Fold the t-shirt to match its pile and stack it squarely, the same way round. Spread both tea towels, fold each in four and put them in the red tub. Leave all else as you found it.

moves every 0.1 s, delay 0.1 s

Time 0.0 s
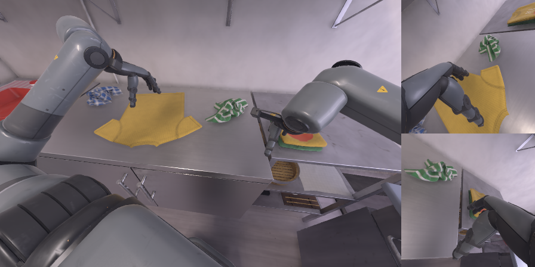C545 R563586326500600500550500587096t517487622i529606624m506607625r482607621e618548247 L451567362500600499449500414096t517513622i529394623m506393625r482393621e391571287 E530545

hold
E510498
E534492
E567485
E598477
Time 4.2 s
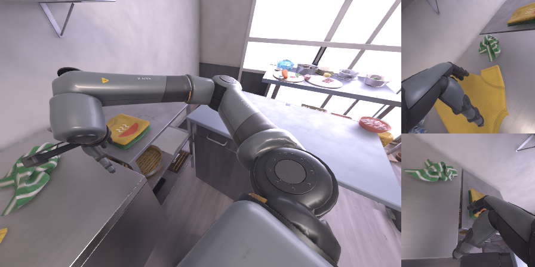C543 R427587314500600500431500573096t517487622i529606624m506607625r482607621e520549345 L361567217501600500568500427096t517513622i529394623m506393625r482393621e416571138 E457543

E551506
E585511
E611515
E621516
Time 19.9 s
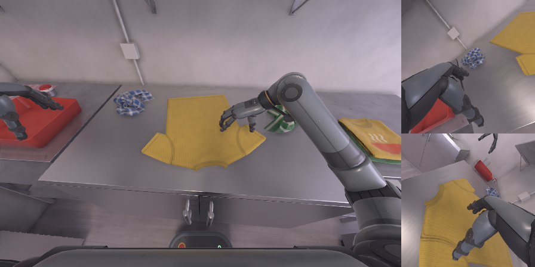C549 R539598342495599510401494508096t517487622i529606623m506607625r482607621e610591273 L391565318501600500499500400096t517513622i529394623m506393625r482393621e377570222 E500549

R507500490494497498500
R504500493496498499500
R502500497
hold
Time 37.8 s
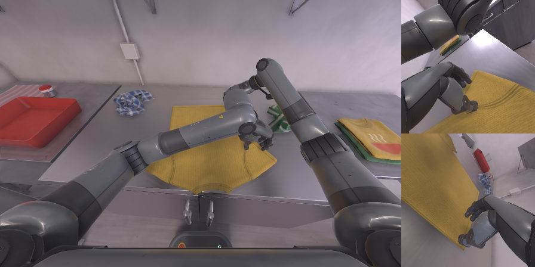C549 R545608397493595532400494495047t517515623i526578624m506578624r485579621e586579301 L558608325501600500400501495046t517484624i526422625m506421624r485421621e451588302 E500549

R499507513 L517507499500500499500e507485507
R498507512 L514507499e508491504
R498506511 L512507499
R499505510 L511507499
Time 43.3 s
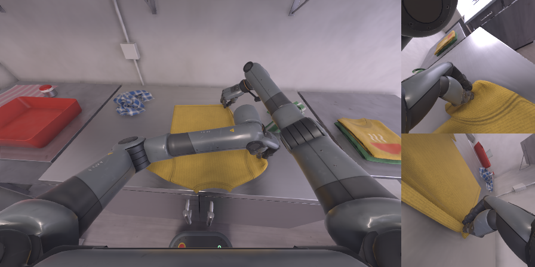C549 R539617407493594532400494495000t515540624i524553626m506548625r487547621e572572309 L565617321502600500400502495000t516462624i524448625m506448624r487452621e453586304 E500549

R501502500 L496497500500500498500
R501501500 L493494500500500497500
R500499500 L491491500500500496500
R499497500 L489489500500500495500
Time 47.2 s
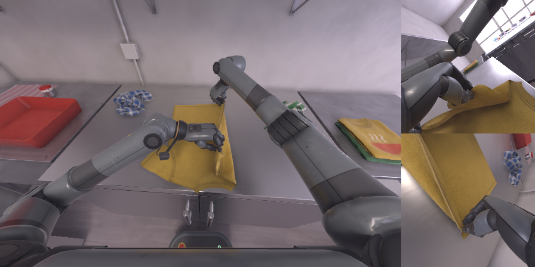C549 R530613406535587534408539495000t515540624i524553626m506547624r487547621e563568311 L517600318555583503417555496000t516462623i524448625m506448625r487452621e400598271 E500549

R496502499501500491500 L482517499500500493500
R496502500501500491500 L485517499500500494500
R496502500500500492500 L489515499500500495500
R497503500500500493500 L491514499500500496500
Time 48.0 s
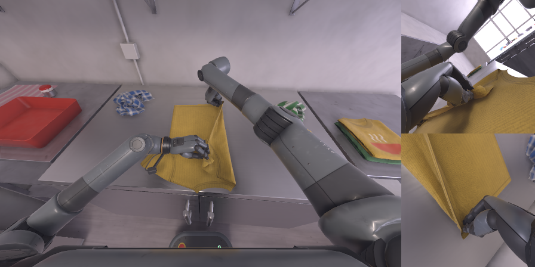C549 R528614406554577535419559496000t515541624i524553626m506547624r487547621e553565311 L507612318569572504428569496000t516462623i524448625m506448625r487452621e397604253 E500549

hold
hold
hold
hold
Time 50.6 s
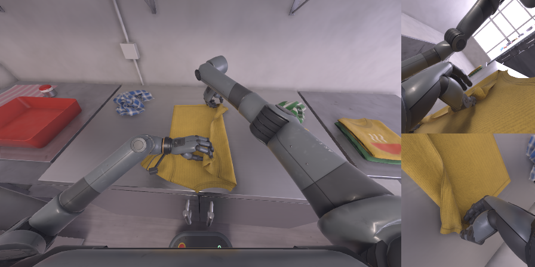C549 R525613406554577535419558496026t517526624i525568625m506568625r486568621e550563311 L508612318569573503427569496027t517475623i526431624m506431625r485430621e398604253 E500549

R491497500500500507500t500499500i500501500m500501500r500501500 L492495500500500505500t500503500i500498500m500498500r500498500
R488497500500500507500t500494500i501506500m500506500r499506500 L490495500500500505500t500505500i500495500m500495500r500495500
R486497499500500507500t500498500i500501500m500501500r500501500 L489494499500500504500t500503500i500498500m500497500r500498500
R485496499499500506500t500494500i501506500m500506500r499506500 L487494499499500504500t500505500i500495500m500495500r500495500
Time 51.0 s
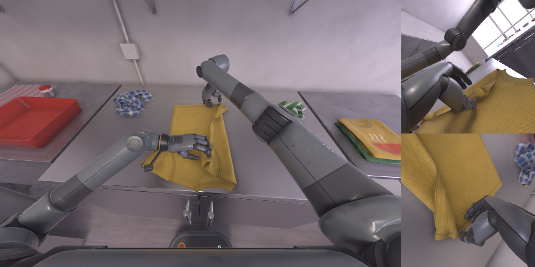C549 R521612406546582534414550496035t517521624i526572625m506573625r485573621e551564311 L504610318563578504422563496037t517480623i526426624m506426625r485426621e394600254 E500549

R486496499499500506500 L487494499499500505500
R487495497500500507500t500496500 L487494500500500506500
R491493494500500508500 L487494501500501506500
R493490491500500510500 L485491502500500507500
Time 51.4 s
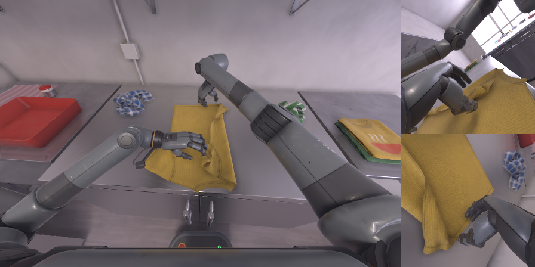C549 R515611405538586534409541496046t517516624i526578625m506578625r485578621e551564312 L499608318557582503418557496046t517485623i526422624m506422625r485422621e391596254 E500549

R491489490499500512500e523510497 L482490502500500508500
R489488489499500513500 L480489502499500509500
R488487488499500513500 L479489501499500510500
R488488488499500512500 L479489501499500510500e490478503
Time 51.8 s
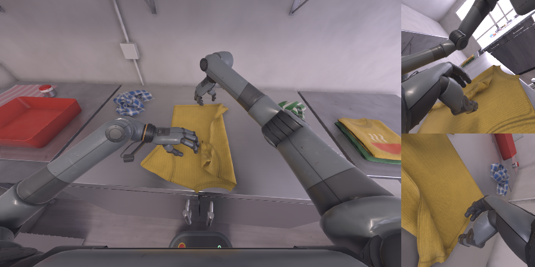C549 R510606401523592533403525495047t517515624i526578625m506578625r485579621e560568311 L491604318547588503412547496047t517485623i526422624m506421625r485421621e386589255 E500549

R490488489500500512500 L481490502499500509500e491480503
R491490491500500510500 L484491502500500507500e494484502
R493492493499500508500 L487493501500500506500
R496495496499500505500 L493496500
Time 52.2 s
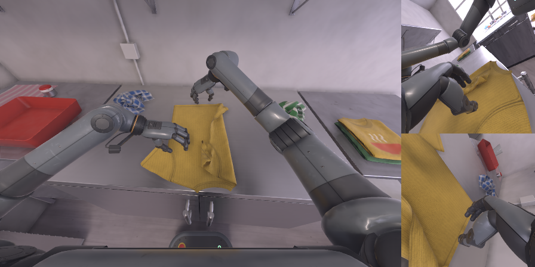C549 R505601396507594533400509495047t517515624i526578625m506578625r485579621e566574309 L482600319534594502406534495047t517485623i526422624m506421625r485421621e383581256 E500549

R499499499 L498499500
hold
hold
R505500500500500501500t500498500i500502500m500502500r500502500 L504500500500500502500t500502500i500498500m500498500r500498500
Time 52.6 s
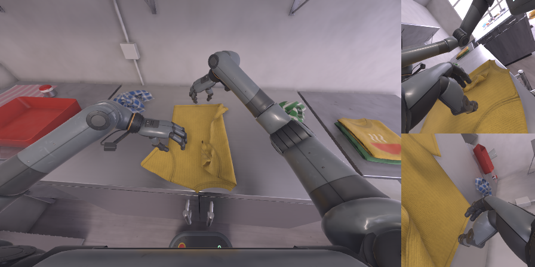C549 R504600395502595532400504495047t517515624i526578625m506578625r485579621e567575308 L480599319532595502405532495047t517485623i526422624m506421625r485421621e382579256 E500549

R511500500500500503500 L508499500500500505500
R516500500500500505500t500495500i500505500m500505500r500505500 L512498500499500506500t500505500i500495500m500495500r500495500
R518500501500500506500t500498500i500502500m500502500r500502500 L514499500499500507500t500502500i500498500m500498500r500498500
R518500500500500506500t500493500i501506500m500506500r499506500 L514499501499500508500t500507500i501494500m500494500r499494500
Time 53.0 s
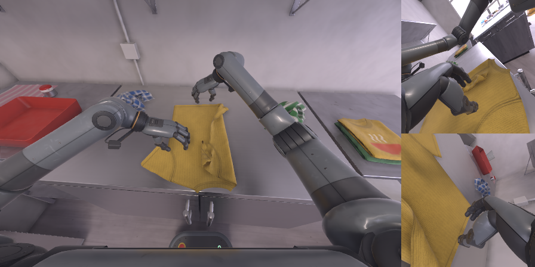C549 R508600395498595532400500495051t517513624i527581625m506581625r484581621e570576307 L483599319526597501404526495051t517487623i527419624m506419625r484419621e383578261 E500549

R519500500500500506500t500498500i500502500m500502500r500502500 L514498501500500508500t500502500i500498500m500498500r500498500
R519500500499500506500t500493500i501507500m500507500r499507500 L515498500500500509500t500507500i501493500m500493500r499493500
R520500501499500507500t500497500i500502500m500502500r500502500 L516499500500500510500t500501500i500499500m500499500r500499500
R520501501499500508500t500492500i501507500m500507500r499507500 L517499501500500510500t500507500i501494500m500494500r499494500
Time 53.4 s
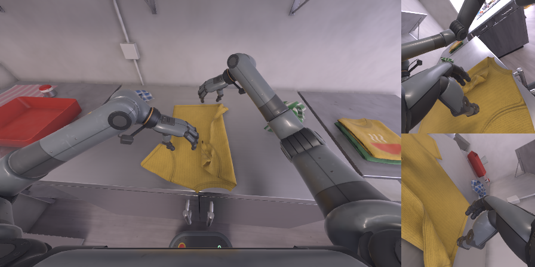C549 R515600395490594532401491495061t517508624i527586625m506586625r484586621e575579305 L488599319513599501401513495061t517492623i527414624m506414625r484414621e387576271 E500549

R519501501500500508500t500497500i500502500m500503500r500503500 L517499500499500510500t500502500i500499500m500499500r500499500
R519501501500500508500t500492500i501507500m500508500r499507500 L517499500499500511500t500507500i501494500m500493500r499493500
R518501500499500508500t500497500i500503500m500504500r500503500 L517499500500500511500t500501500i500499500m500498500r500499500
R516501500499500508500t500492500i501508500m500508500r499508500 L517499500500500511500t500506500i501493500m500493500r499494500
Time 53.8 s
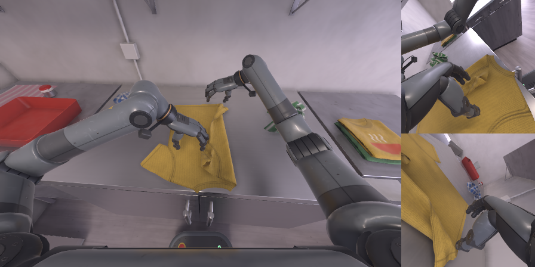C549 R524600396478592531402479495073t516502624i528591625m506592625r483592621e579582302 L495599319496600500400496495070t516497623i528410624m506410625r484410621e395574283 E500549

R513501500500500508500t500490499i501510499m500510500r499509500 L516500500499500511500t500510500i501490500m500490500r499490500
R508501500500500505500r499509500e496508498 L510500501500500507500t501512499i501492501m500488500
Re486510500 Lr499492499
Re481510501 Li500497499
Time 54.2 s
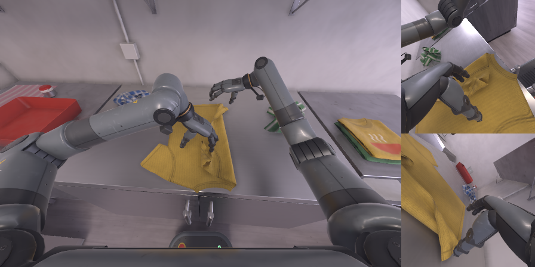C549 R529600396468590531405468495095t516491623i529603624m506603625r482602622e580584301 L500599320481598499402481495092t516508623i529399625m506399625r483399622e403572293 E500549

Re482508501 L499499499t500501500m500500499
R504502500500500502500t501497499i500503499m500503500r500503500 L506501499500500502500t500503499i501495498m500498499r500497500
R510504500500500503500 L513502500499500504500m500498500
R512508501499500502500 L516506501499500503500
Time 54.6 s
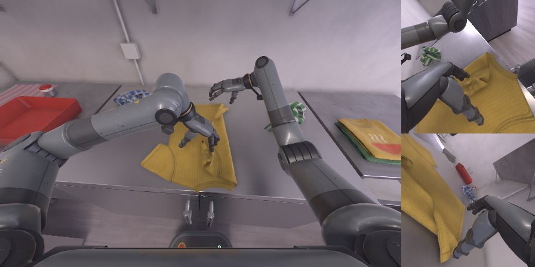C549 R530600396467589531406467495096t517489622i529604624m506605625r482605621e575588301 L502599320480598500402480495096t517512622i528400625m506395624r482395621e406571295 E500549

R509512501 L515511501
R506515500 L511514500
R504516499 L508514500
R503514500 L505513500
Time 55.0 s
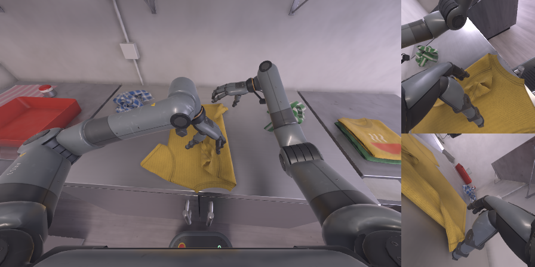C549 R533605396465589530406465496096t517487622i529606623m506607625r482607621e575588300 L507603320478597499403477495096t517513622i529398625m506393625r482393621e410573298 E500549

R502512500 L503512500
R500510500 L501510500
R499509499 L499509500
R500508499 L499508500
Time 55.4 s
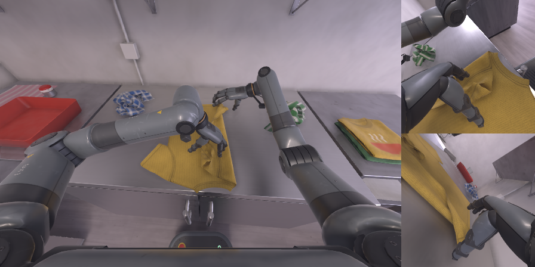C549 R534611396466589530406465496096t517487622i529606623m506607625r482607621e575590299 L509608320478597499403478495096t517513622i529398625m506393625r482393621e411575298 E500549

R500506500 L500507500
R496503501 L498505500
R492502502 L495502499
R489502503 L493500499
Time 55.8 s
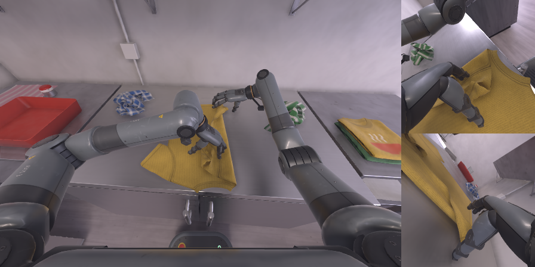C549 R534613396466589530406465496096t517486621i529606623m506607625r482607621e575590299 L508611320478598499403478495096t517513622i529398625m506393625r482393621e411577297 E500549

R488501503t500502501 L492500500500500501500
R488501503500500501500t500503501 L491500500
R488501503 L490500500e490495495
R487499503t501503501 L489501499
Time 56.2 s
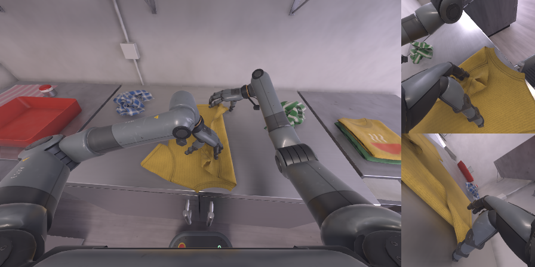C549 R530613397466589530406466496096t517485621i529606623m506607625r482607621e573590300 L506611320477597499403477495096t517513622i529398625m506393625r482393621e408576295 E500549

R487498504 L487501499
R488494505t501502501 L486501499
R488490506t501500500 L486500500
R487490506t500499500 L486500499
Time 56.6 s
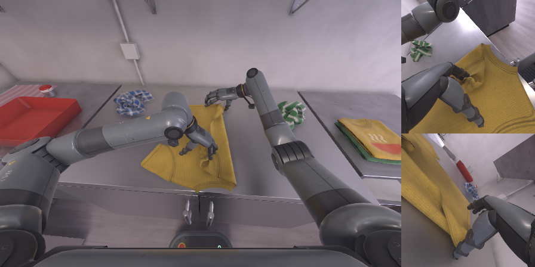C549 R524613399465589530406465496096t517488622i529606623m506607625r482607621e569588302 L500612319477597499403477495096t517513622i529398625m506393625r482393621e403575292 E500549

R485493505 L485500499
R483496506 L483501499
R482497506 L482501499
R481498506 L482501499
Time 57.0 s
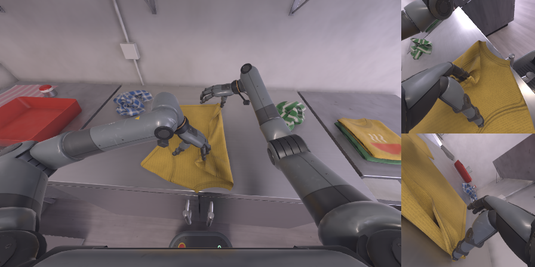C549 R518610401465589530406465496096t517487622i529606623m506607625r482607621e565584305 L494612319477597499403477495096t517513622i529397625m506393625r482393621e398574288 E500549

R481500506 L482500499
R481502506 L482500499
R481503505 L482501499
R482504505 L482501499
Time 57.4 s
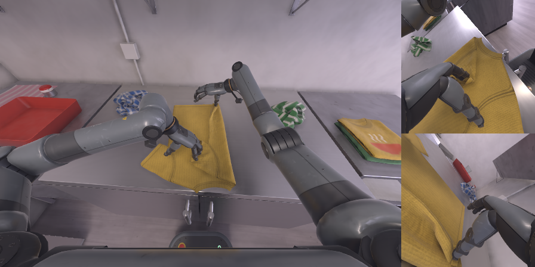C549 R509610404465589530407465496096t517487622i529606623m506607625r482607621e560579307 L485612319477597499403477495096t517513622i529397625m506393625r482393621e392571282 E500549

R483505504 L482501499
R484504503 L483501499
R484502503 L484501499
R485501503 L485500499
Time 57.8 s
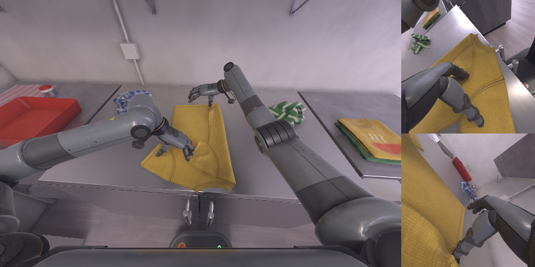C549 R501612406465589530407465496096t517487622i529606623m506607625r482607621e554574309 L477613318477597499403477495096t517513622i529397625m506393625r482393621e387569276 E500549

R485501502 L486500499
R484502500 L488498499
R489501501e490478502 L489496499
R493499501501501500500e497488503 L491495499
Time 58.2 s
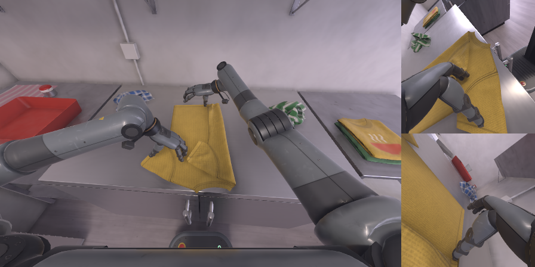C549 R495612407465589530407465496096t517487622i529606623m506607625r482607621e548566311 L472613318477597499403477495096t517513622i529397625m506393625r482393621e384566271 E500549

R496498502e506506500 L492494500
R493495497500500500500e510516499 L493491501
R494491495e517522498 L493489502
R492484493 L492484503
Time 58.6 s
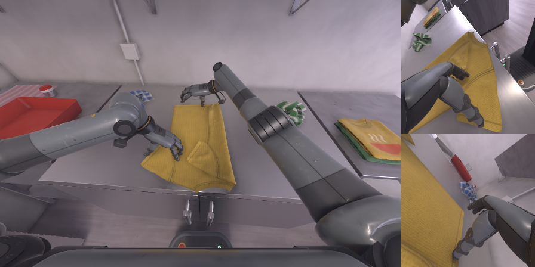C549 R491612407466589531406465496096t517487622i529606623m506607625r482607621e549566311 L468611318477597498403477495096t517513622i529397625m506393625r482393621e382563269 E500549

R493483489 L492482502
R493483489 L493483502
R494486491e505510497 L493486502500500500500
R497491495 L495491502
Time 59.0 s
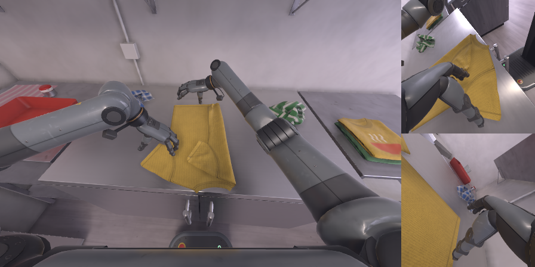C549 R488605403466589531406465496096t517487622i529606623m506607625r482607621e556574309 L465604319477597499403477495096t517513622i529397624m506393625r482393621e381558267 E500549

hold
R500500500
hold
Rt500501501i500499501m500499500r500499500 L500500500t500498501i500498500m500501500r500501500
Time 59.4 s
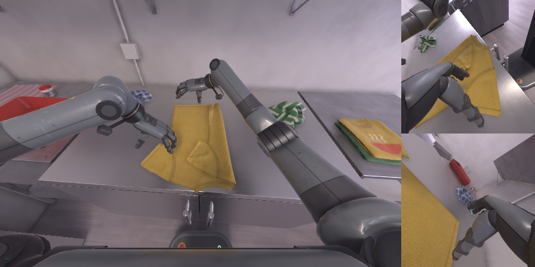C549 R487602401466589531406465496096t517487622i529606623m506607625r482607621e557576308 L463601320477597499403477495096t517513622i529397624m506393625r482393621e381557267 E500549

R503499493499499499500 L494500504502500499500
R507498484498499498500t500502501i500497501m500498500r500498500 L487500510503500498500t500497501i500501500m500502500r500502500
R509497478497499497500m500498500r500498500 L484500514503501498500i500501500m500502500r500502500
R509497476496499496500t499502501i500499501m500496500r500497500 L483499516503501497500i500502501m500502500r500502500
